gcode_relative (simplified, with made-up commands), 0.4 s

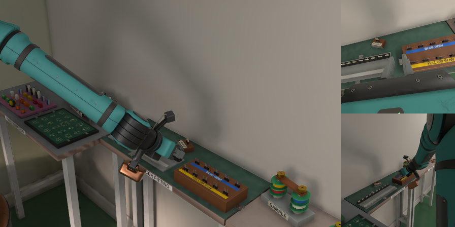R 895 35 84, 50 58 -64, 75 -66 0, 22. Base. Camera 959 -1019 764, -7 88 -46, 100 8 1

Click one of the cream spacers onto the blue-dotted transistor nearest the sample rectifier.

G91 G1 X-1.5 Y28.5 Z1.0 A-11.7 B10.2 C-0.9 S21.7
